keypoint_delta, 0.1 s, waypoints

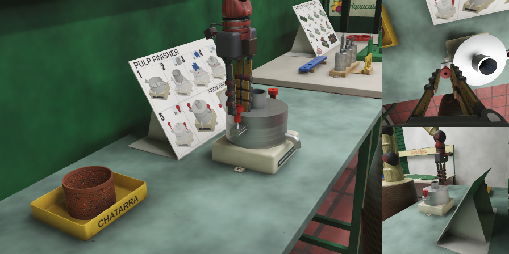R 95 326 953, 0 100 0, 68 0 73, 27. Base. Camera 510, -2 37 93, 100 5 0

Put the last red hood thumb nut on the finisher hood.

R500504500506499507493499493 B500501500
